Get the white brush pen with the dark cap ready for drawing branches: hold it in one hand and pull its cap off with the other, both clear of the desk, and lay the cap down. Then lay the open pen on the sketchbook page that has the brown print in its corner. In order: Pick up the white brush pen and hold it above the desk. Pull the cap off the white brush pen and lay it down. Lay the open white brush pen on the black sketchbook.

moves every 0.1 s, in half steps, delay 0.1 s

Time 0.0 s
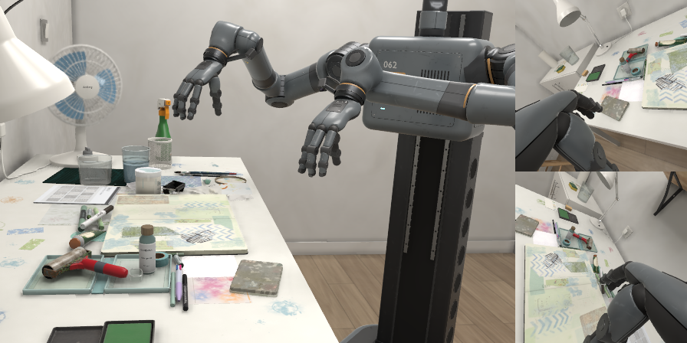C513 R468544591500600499440500420096t517487622i529606624m506607625r482607621e520535682 L536558518500600500560500580096t517513622i529394623m506393625r482393621e630523490

hold
R493502492500504500500t500506502i499494501m500494500r501494500
R481506481500510500500t500511502i499489501m500488500r501488500
R466510469500516500500t500512501i499489501m500488500r501488500
R455514461500522500500t500512500i499488500m500488500r501489500
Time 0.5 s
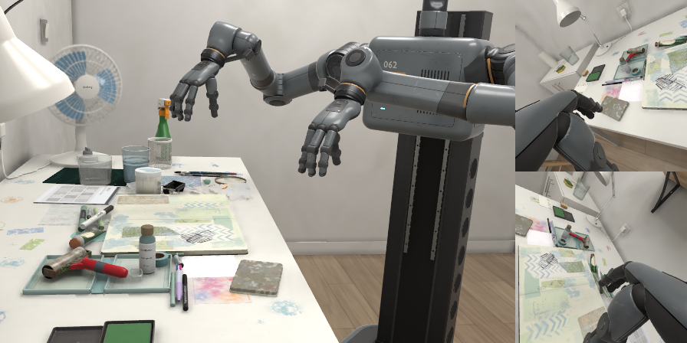C513 R465544588500600499436500423087t517495624i528597625m506599625r483598621e518534681 L536558518500600500560500580096t517513622i529394623m506393625r482393621e630523490

R446518452499526502500t500510500i499488500m500488500r501488500
R439520444501530503500t500511500i499489500m500488500r501488500
R433520438499534502500t500513500i499489500m500488500r501488500
R429522436499536502500t500511500i499488500m500488500r501488500
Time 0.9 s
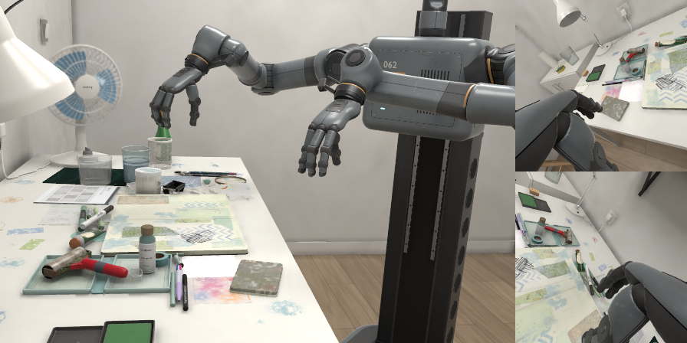C513 R455548579501600500424500435062t517506624i527585625m506586625r484586621e508525674 L536558518500600500560500580096t517513622i529394623m506393625r482393621e630523490

R429522438499536502500t500510500i499488500m500488500r501488500
R428520440499536502500t500509500i499489500m500489500r501489500
R429522438499536502500t500509500i499494500m500495500r500495500
R429526436499534502500t500499500i500498500m500499500r500497500
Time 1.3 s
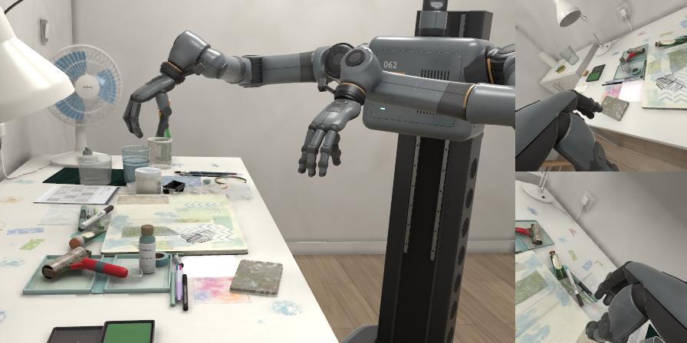C513 R439553565501600500409501458035t517519624i526571625m506571625r485571621e497519658 L536558518500600500560500580096t517513622i529394623m506393625r482393621e630523490

R434532436499534502500t501512497i499492498m500495499
R437536438499534502500t500502500i500499500m500498500
R445540445499532502500t500509498i500496499m500498499
R455544452499528502500t501516496i499493498m500495499
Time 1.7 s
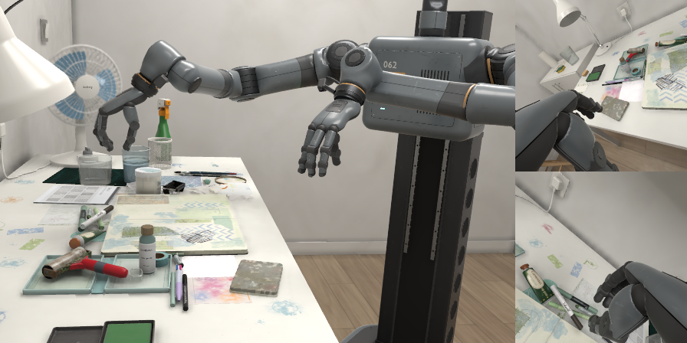C513 R423561549501600500401501486022t517528623i525565624m506567624r486568621e491527635 L536558518500600500560500580096t517513622i529394623m506393625r482393621e630523490

R467548465501524503500t499498500i500502500m500501500
R481550476501520503500t499494502
R490548488499518502500m500503501
R497540496499514502500i500503501
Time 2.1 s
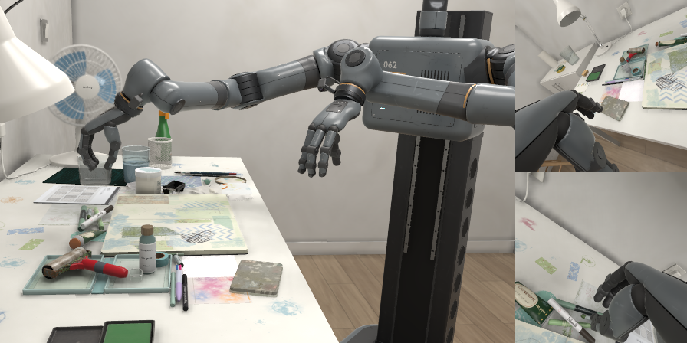C513 R416571543501600501400501504021t517529623i525566624m506567624r486568621e492531618 L536558518500600500560500580096t517513622i529394623m506393625r482393621e630523490

R501526498499508502500
hold
hold
R502504501500500500500
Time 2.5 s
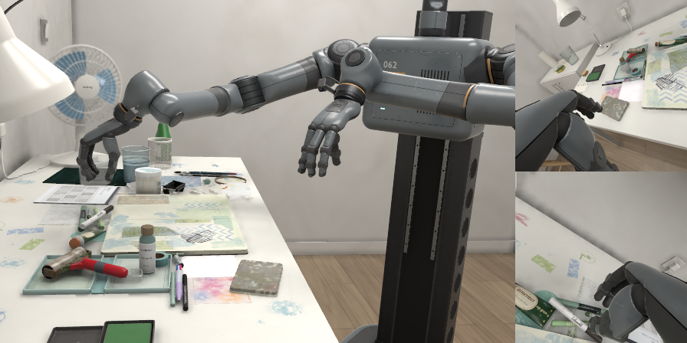C513 R416576542500600500400500509025t516526624i525568625m506568625r486568621e493533615 L536558518500600500560500580096t517513622i529394623m506393625r482393621e630523490

R499516497
R497532492
R497548489
R494558490
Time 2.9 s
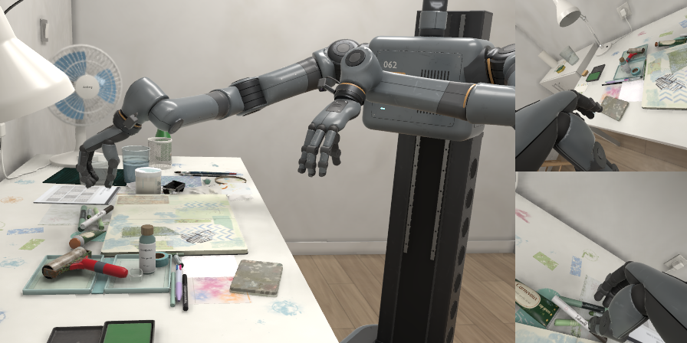C513 R416580542500600500400500510025t516526624i525568625m506568625r486568621e494534614 L536558518500600500560500580096t517513622i529394623m506393625r482393621e630523490

R496560491
R497556492
R497548496
R498540499
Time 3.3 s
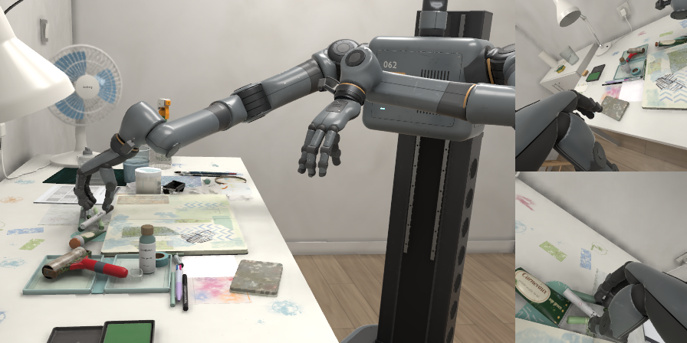C513 R415594539501600500400501510025t516526624i525568625m506568625r486568621e497538608 L536558518500600500560500580096t517513622i529394623m506393625r482393621e630523490

R500530500
R500518500
R502510501
hold
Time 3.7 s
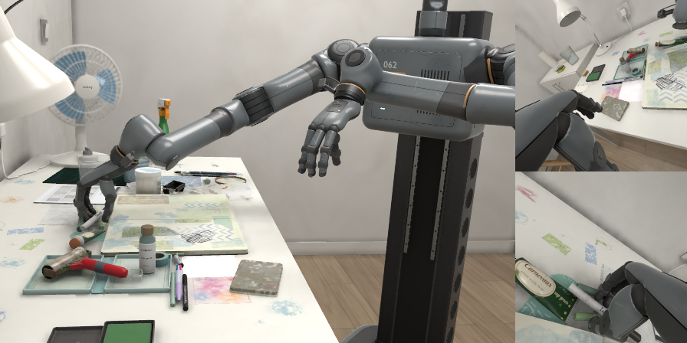C513 R414600539500600500400500510025t516526624i525567625m506568625r486568621e499540606 L536558518500600500560500580096t517513622i529394623m506393625r482393621e630523490

R500500500
hold
hold
Rt501504500i500496500m500497500r500497500 Lt500498501i500502501m500503500r500503500
Rt501507500i499494500m500495500r500494500 Lt500492502i499508501m500508500r501508500
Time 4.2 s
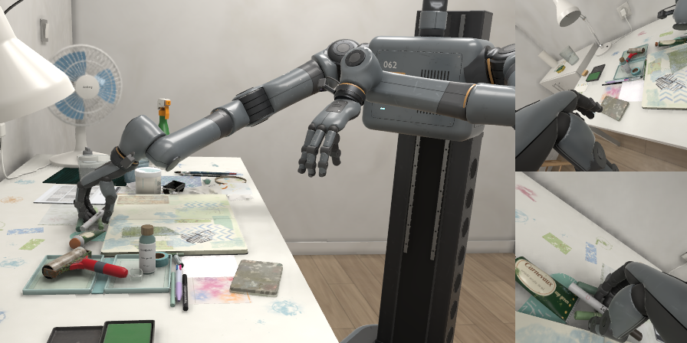C513 R414600539500600500400500510025t516526624i525567625m506568625r486568621e499540606 L536558518500600500560500580096t517513622i529394623m506393625r482393621e630523490

Rm500495500 Lt500489501i499511501m500512500r501512500
Rt500506500i499494500m500495500r501494500 Lt500490501i499512500m500512500r501512500
Rt500505500i499494500m500495500r501494500 Lt500489500i499511500m500512500r501512500
Rt500505500i499494500m500495500r501494500 Lt500488500i499512500m500512500r501512500
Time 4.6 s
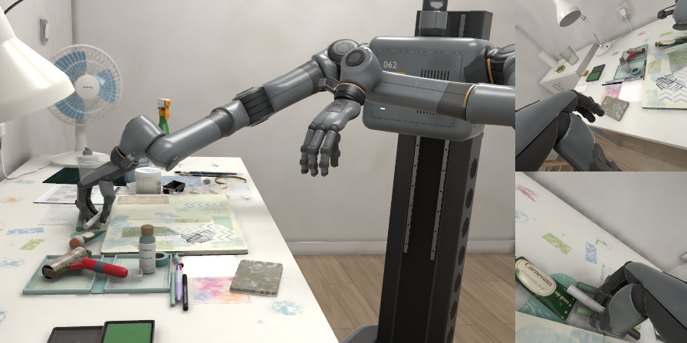C513 R414600539500600500400500510013t517533624i525561625m506562625r486562621e499540606 L536558518500600500560500580081t517502624i528406625m506404625r483405621e630523490

Rt500500499i500499499m500494499r501494500 Lt500488500i499512500m500512500r501512500
Rt500509497i500494498m500498499r500498499 Lt500488500i499512500m500512500r501512500
Rt502524491i499487495m500496497r500497499 Lt500489500i499512500m500512500r501512500
Rt504536484i498481492m500493496r500496498 Lt500490500i499507500m500511500r501510500
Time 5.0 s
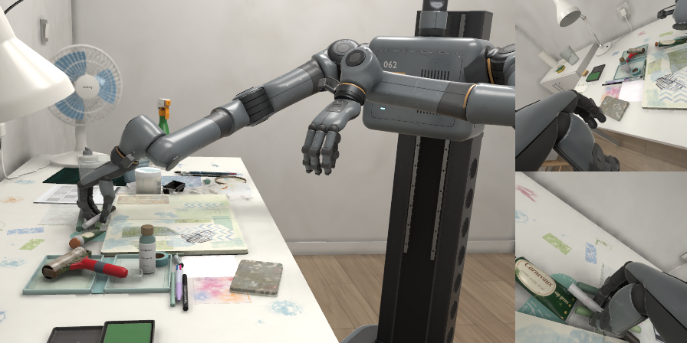C513 R414600539500600500400500510010t517532624i525559625m506558625r487556622e499540606 L536558518500600500560500580053t517489624i527420625m506419625r484420621e630523490

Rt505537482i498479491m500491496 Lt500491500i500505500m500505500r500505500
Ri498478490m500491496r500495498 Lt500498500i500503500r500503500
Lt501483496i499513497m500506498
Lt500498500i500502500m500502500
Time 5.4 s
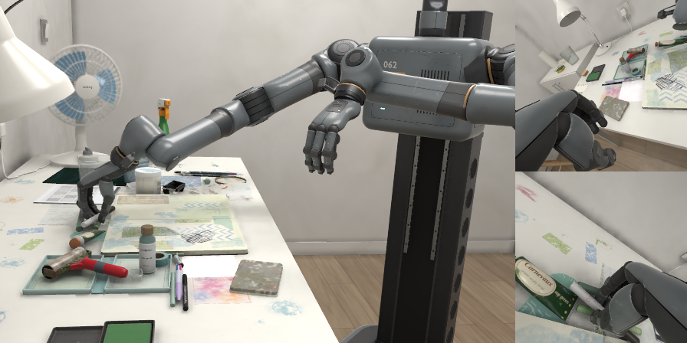C513 R414600539500600500400500510006t517536623i524558625m506558624r487557621e499540606 L536558518500600500560500580034t517478624i526428625m506428625r485429621e630523490

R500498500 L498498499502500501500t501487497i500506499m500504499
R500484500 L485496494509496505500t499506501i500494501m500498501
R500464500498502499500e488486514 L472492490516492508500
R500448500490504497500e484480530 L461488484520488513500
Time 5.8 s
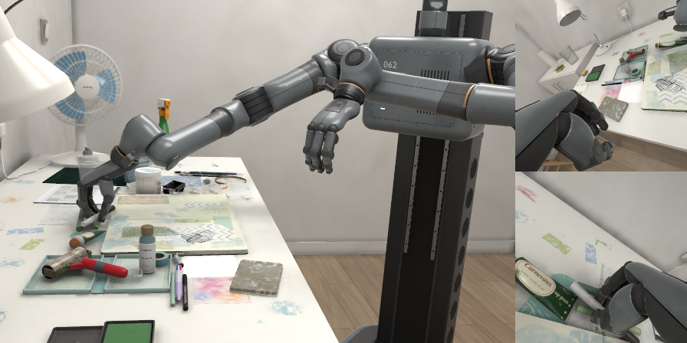C513 R414599539500600500400500510006t517536623i525558625m506558624r487557621e498540606 L535557517498600503559498581019t518469622i525434624m506432624r485430621e629523491

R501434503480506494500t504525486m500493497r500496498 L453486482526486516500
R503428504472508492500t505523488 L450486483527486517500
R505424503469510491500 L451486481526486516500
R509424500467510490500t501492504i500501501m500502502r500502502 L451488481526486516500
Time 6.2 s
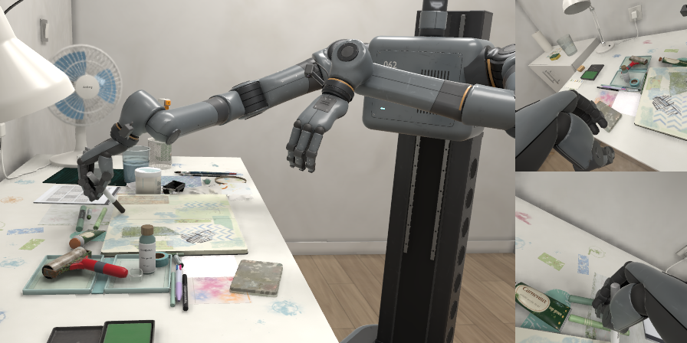C513 R415587539503599489401504513000t516547620i524553623m506553622r487552619e495537614 L526555515488598519553490584030t517476623i526430624m506430625r485430621e627526492

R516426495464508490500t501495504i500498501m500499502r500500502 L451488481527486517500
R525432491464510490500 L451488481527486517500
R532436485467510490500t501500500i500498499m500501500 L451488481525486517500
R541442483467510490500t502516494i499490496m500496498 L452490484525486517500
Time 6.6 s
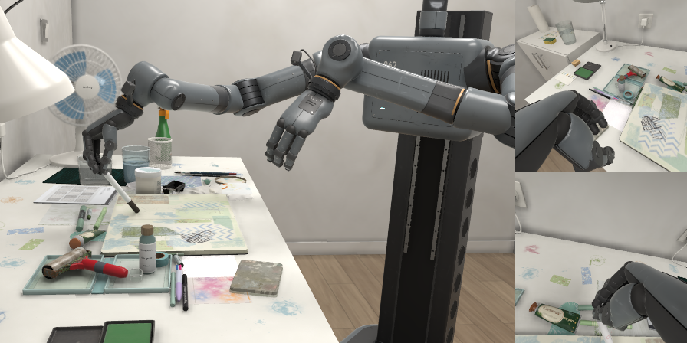C513 R418570538508593464403515518000t516542623i524554625m506554624r487553621e494536624 L514552511474590537545478586030t517476623i526430624m506430625r485430621e623529494

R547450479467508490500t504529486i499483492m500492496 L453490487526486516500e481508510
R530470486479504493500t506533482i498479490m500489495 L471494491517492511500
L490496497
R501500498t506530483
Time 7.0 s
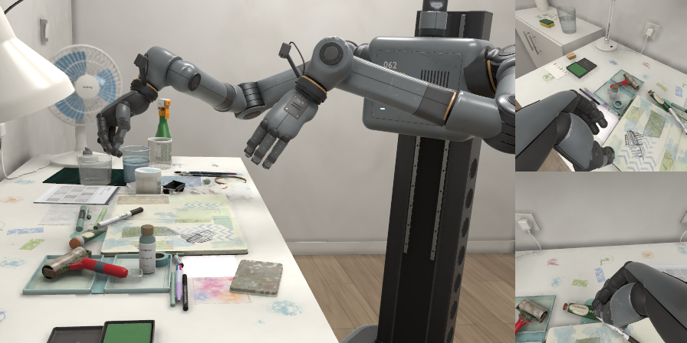C513 R427557533511580441406527519000t515547622i524553624m506553624r487552621e495539630 L503549508460577550540466585030t517476623i526430624m506430625r485430621e620531496

R500500500500500500500t506528485i498481491m500491496 L500500500500500500500
Rt504520489i499486494m500494497
R499502502502500501500t504516492i499489495m500495498
R498512508512502502500t502507495i500495497m500500499r500504501
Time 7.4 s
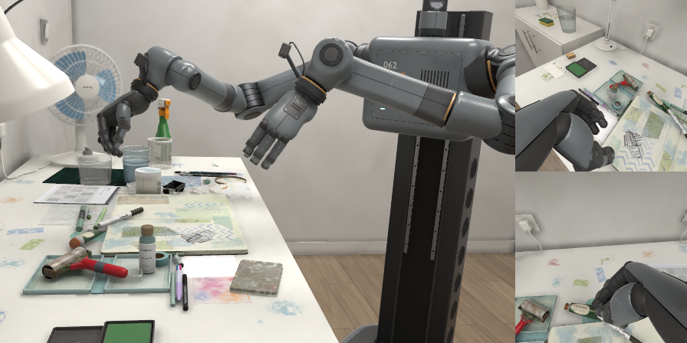C513 R427557533511580441406528519000t515547622i524553625m506553624r487552621e495539630 L503549508460577550540466585030t517476623i526430624m506430625r485430621e620531496

R499524515526504502500t501490499i501507500m500509500r499510501
R497532519534506504500t500479501i501516501m500514501r499514500
R497536519536506505500t500478502i501516502m500515502r499512499
R497538519536506505500t500485502i501511501m500509501
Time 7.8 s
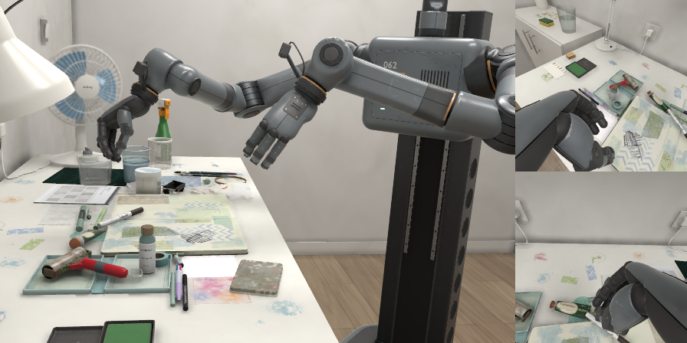C513 R426561536509587451406523525000t516543621i524556624m506557624r486558622e494537627 L503549508460577550540466585030t517476623i526430624m506430625r485430621e620531496

R495538518536506505500i500503500m500503500r500503500
R496540516536506505500
R498540512536506505500t501500500
R499538506534506504500
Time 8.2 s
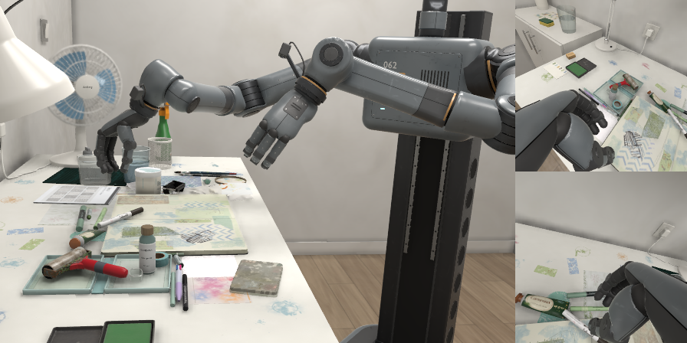C513 R425571541503598480407510535028t516524623i526569626m506569625r486567621e494536620 L503549508460577550540466585030t517476623i526430624m506430625r485430621e620531496

R499534502528506503500t501501500i500499499
R501520498517504502500
Ri500499499m500499499
Rt500501501
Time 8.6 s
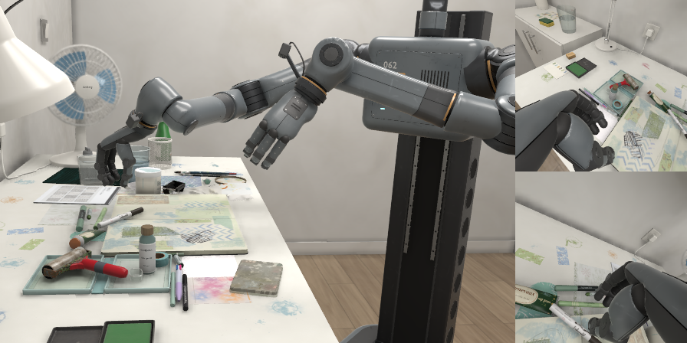C513 R425579543500600499408501539027t517525623i525568625m506569625r486568621e495536611 L503549508460577550540466585030t517476623i526430624m506430625r485430621e620531496

R501500503
R502502501i500499500m500499500
R504514497499500502500t500503499
R505530496501500503500t500501500
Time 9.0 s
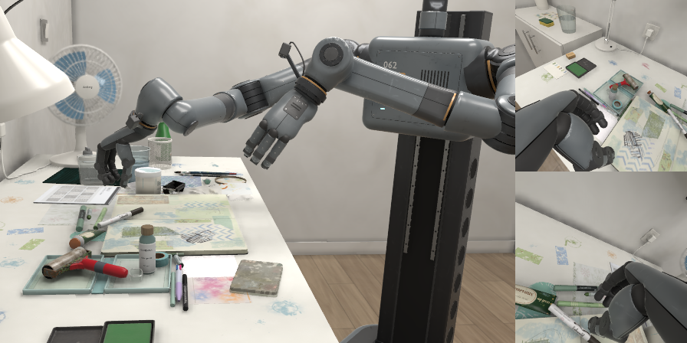C513 R425579543500600500408500539025t517526624i525567624m506568624r486567621e495536611 L503549508460577550540466585030t517476623i526430624m506430625r485430621e620531496

R505544496503500504500
R503552495502500505500
R505554496502500505500
R504550497e507512495
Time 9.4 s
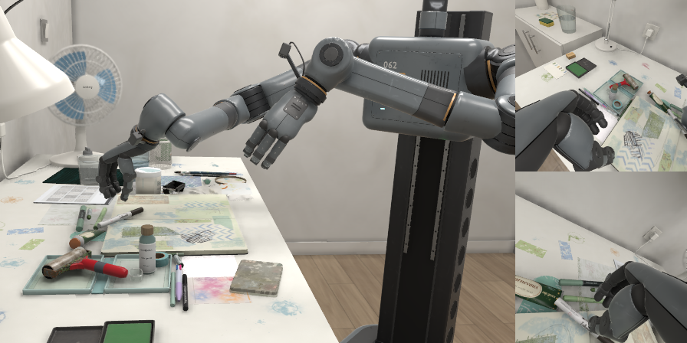C513 R426588542497600501408497539024t517527624i525567624m506567624r486568621e497540610 L503549508460577550540466585030t517476623i526430624m506430625r485430621e620531496

R503542499501500503500
R500534500
R500526500
R500516500
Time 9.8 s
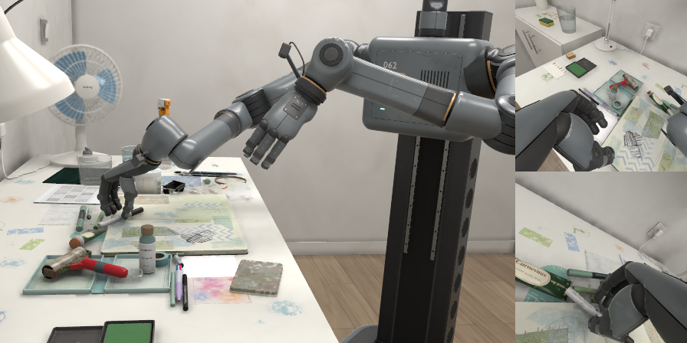C513 R426598541495600502408495539024t517527624i525567624m506567624r486567621e499542609 L503549508460577550540466585030t517476623i526430624m506430625r485430621e620531496

R502510501
hold
hold
Rt501502500i500498500m500498500r500497500
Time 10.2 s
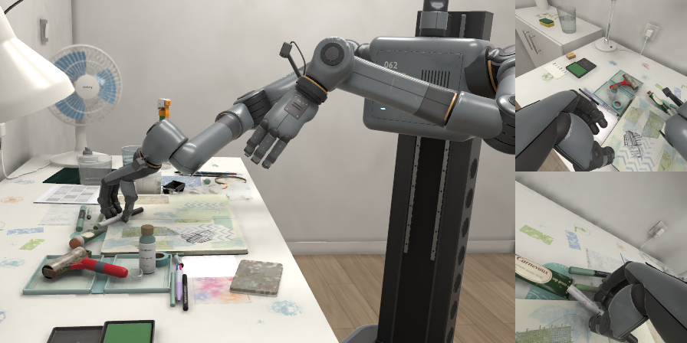C513 R426599541495600502408495539023t516528623i525567624m506567624r486567621e499543608 L503549508460577550540466585030t517476623i526430624m506430625r485430621e620531496

Rt501504500i500496500m500495500r500495500
hold
Rt501504500i500496500m500495500r500495500
Rt501505500i500496500m500495500r500495500
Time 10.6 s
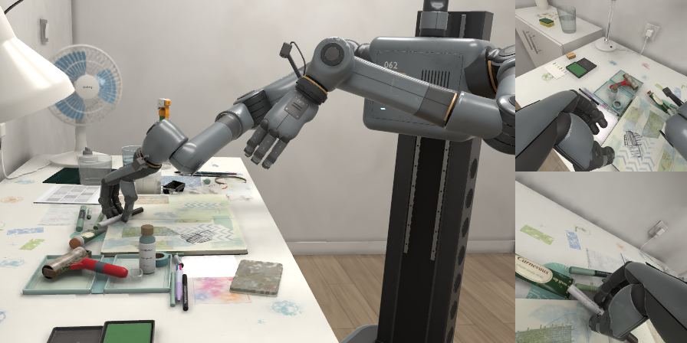C513 R426599541495600502408495539017t516529624i525563624m506563624r486563621e499543608 L503549508460577550540466585030t517476623i526430624m506430625r485430621e620531496

Rt501505500i500496500m500495500r500495500
Rt501506500i500496500m500495500r500495500
Rt501507499i500496500m500495500r500495500
Rt501508499i500496500m500495500r500495500
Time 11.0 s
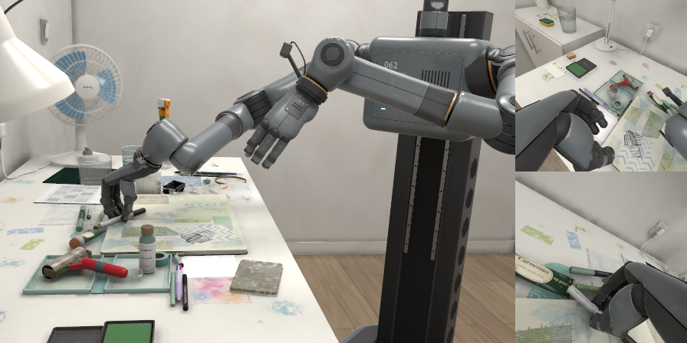C513 R426599541495600502408495539011t516530624i525559624m506557625r486558621e499543608 L503549508460577550540466585030t517476623i526430624m506430625r485430621e620531496

Rt501505499i500499500m500499500r500496500
Rt501510497i500497498m500499498
Rt502515496i500495498m500498498
Rt502517495i500494498m500496498
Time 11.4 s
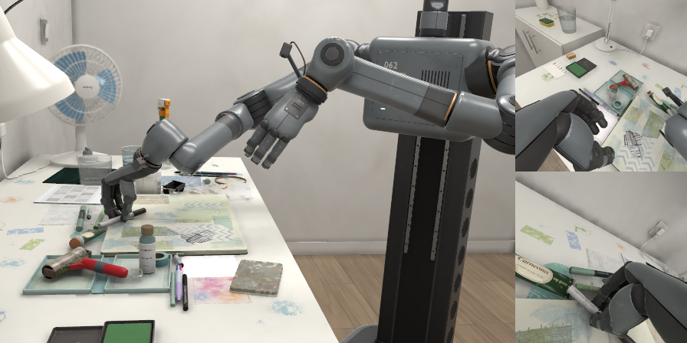C513 R426599541495600502408495539008t516532624i524558624m506556625r487553621e499543608 L503549508460577550540466585030t517476623i526430624m506430625r485430621e620531496

Rt502512497i500496499m500497499r500498499
Rt501508498i500497499m500498499
R498506504
R498504504
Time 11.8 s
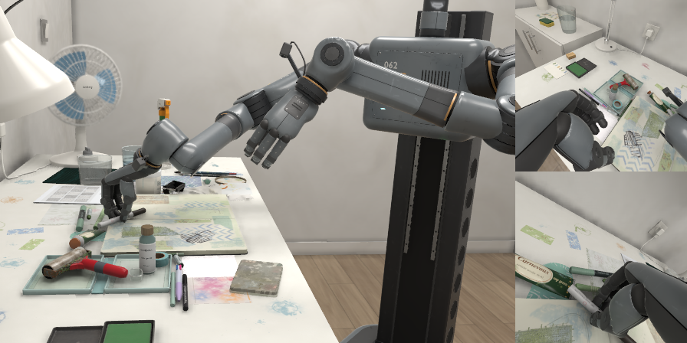C513 R426599541495600502408495539008t516533624i524558625m506556625r487552621e499543608 L503549508460577550540466585030t517476623i526430624m506430625r485430621e620531496

R497500501
R499496502
R499492502 L500500500
R500484500
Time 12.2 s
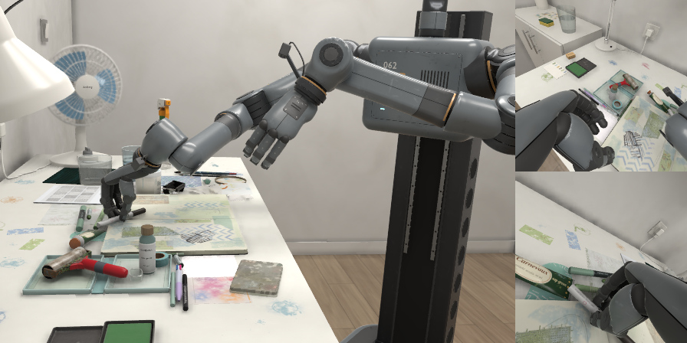C513 R426598541495600502408495539007t516533624i525558625m506556624r487552621e499543608 L503549508460577550540466585030t517476623i526430624m506430625r485430621e620531496

R500474500i500496499m500497499 L496500500504498502500
R500466500498500499500t501504499i500498500m500499500 L489500499507496504500
R499452502489500499500t501503499i500499500m500499500 L482500500509496505500
R501442503481500497500t500497501i500501501m500500501r500500501 L479500501511496506500
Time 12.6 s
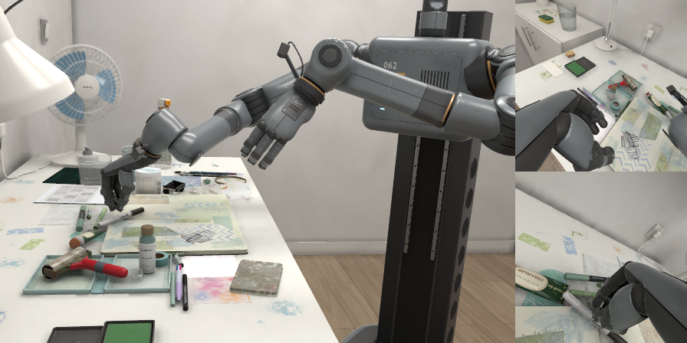C513 R426592541495600500408496539000t517541622i524555624m506554624r487551620e498541610 L501549508458574552540463584030t517476623i526430624m506430625r485430621e619532497

R503436504473502495500t499500502i500498501m500497501e486486549 L479498501510494507500
R504434500466502496500i500497501 L478498500511492508500
R508434497464500495500t500503501i500496500 L478500500512492506500
R512438495465500493500t501504499i500496499m500498500 L478500500512494506500
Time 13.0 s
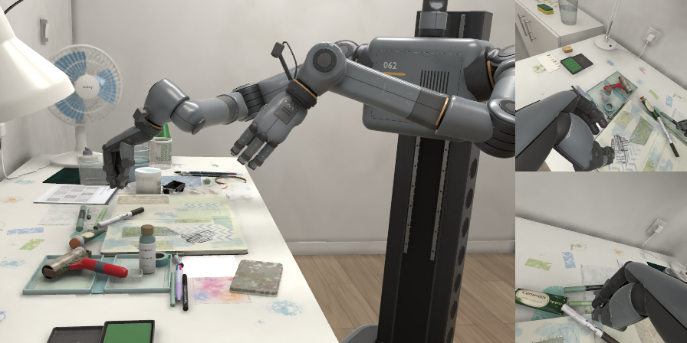C513 R427577541498598478409507540000t516540624i524553625m506552625r487551621e495539620 L496548508451567556538458583030t517476623i526430624m506430625r485430621e617533499

R512454495473502495500t501507498i500495498m500498499 L481500501510496507500
R506480497t500503499i500497499m500499499
R501496498t500503499
hold
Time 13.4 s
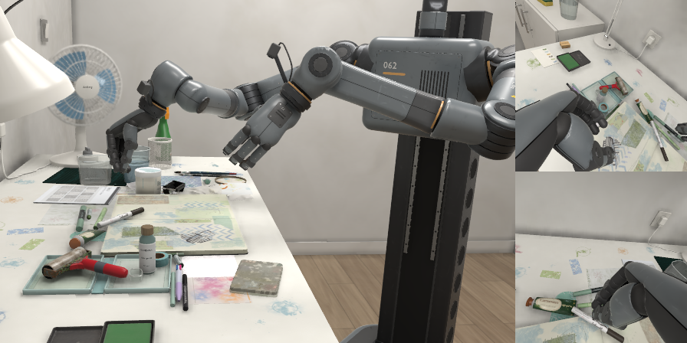C513 R429569540501593464409516539000t517541624i524552625m506551625r487551621e495539626 L493548508448562559537455581030t517476623i526430624m506430625r485430621e615535500

Rt501504499
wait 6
R500498500
hold
hold
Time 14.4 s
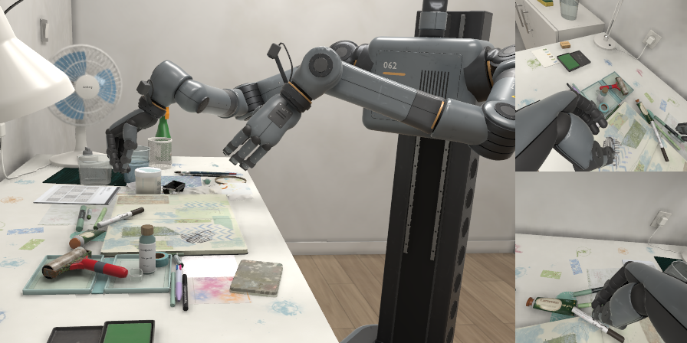C513 R429569539501593464409516539000t517541624i524552625m506551624r487551621e495539626 L493548508448562559537455581030t517476623i526430624m506430625r485430621e615535500

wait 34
Rt501503499i500498499
Rt500496501i501507502m500498498r500499499
Rt500481503i502525504m500489483r501491490
Rt498461501i504538502m500488465r501483470
Rt500455498i504540498m500495457r500488455
Rt501466496m500502471r499499458
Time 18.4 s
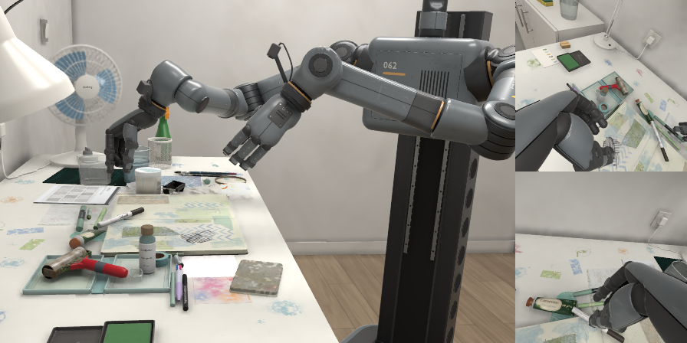C513 R429569539501593464409516539017t516524627i526575629m506540607r488541609e495539626 L493548508448562559537455581030t517476623i526430624m506430625r485430621e615535500

Rt502479496i502518496
Rt501490497i501509497m500501496
Rm500502497r500502498
Rr500501499
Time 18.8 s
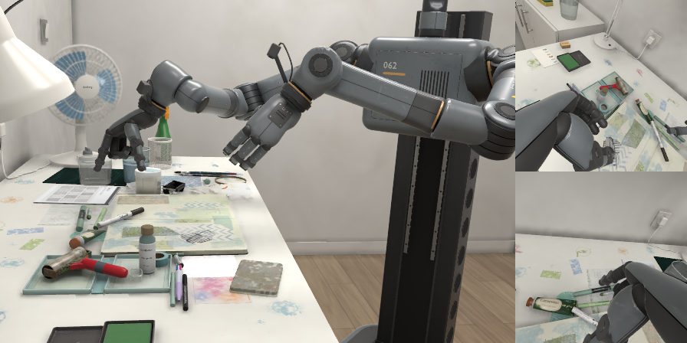C513 R429569539501593464409516539067t517489622i529603625m506542578r487539568e495539626 L493548508448562559537455581030t517476623i526430624m506430625r485430621e615535500

R500504500502500501500t500511501i500496500
R499508502506502501500t499516501i499491500
R498514504510502498500t500518495i499491499
R497518505514502498500t500515488i499494499
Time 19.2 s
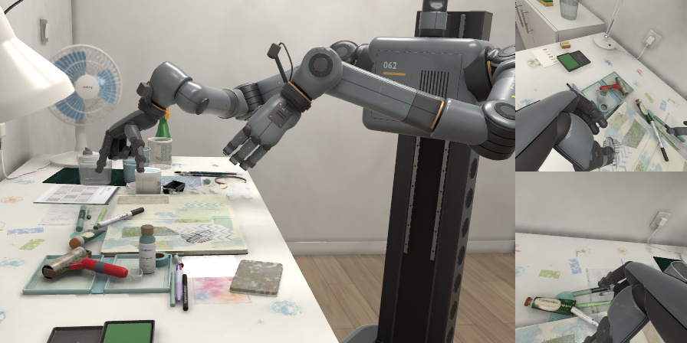C513 R428570540500594466409514540057t517497623i528596626m506544575r487540567e495539625 L493548508448562559537455581030t517476623i526430624m506430625r485430621e615535500

R497520505515502501500t500513486i499494493
R497522505515502501500t500511489i499489486
R497524505516504499500t500511495i499489485
R497524505516504499500t500510498i499490489
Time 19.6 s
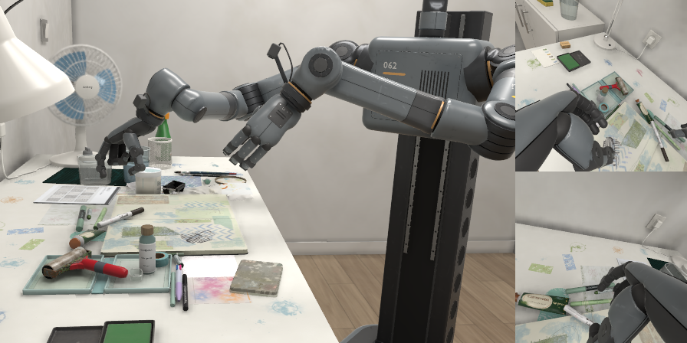C513 R428575541500597477410510542032t517515609i527584619m506544575r487540567e495539621 L493548508448562558537455581030t517476623i526430624m506430625r485430621e615535500

R497522505516502499500t500505500i499490496
R498522504516502499500t500502500i499490499
R498522504516502499500i499495500
R499518502513502500500i500496500
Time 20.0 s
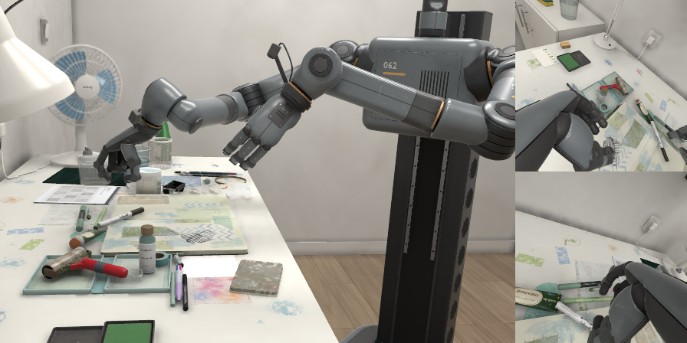C513 R427580543500599489411505545018t517523608i526571609m506544575r487540567e495539616 L493548508448562558537455581030t517476623i526430624m506430625r485430621e615535500

R499516502511502501500t500501500
R500514500511502501500t500502500i500498500
R500510500509502500500t500500499
Rt500503499i499496499m500500498r500500498
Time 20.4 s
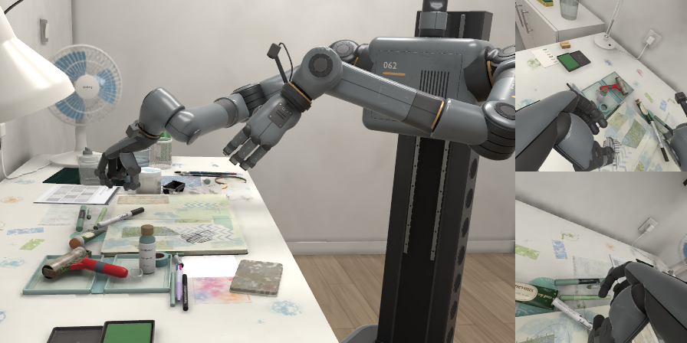C513 R427584543500600497412501547015t517524608i526567609m506544575r487540567e496539611 L493548508448562558537455581030t517476623i526430624m506430625r485430621e615535500

Rt500500499i500499500m500500499r500499500
R500500500t500503500i500497499r500500499
Rt500501501i500502501m500500501r500500501
R500510500
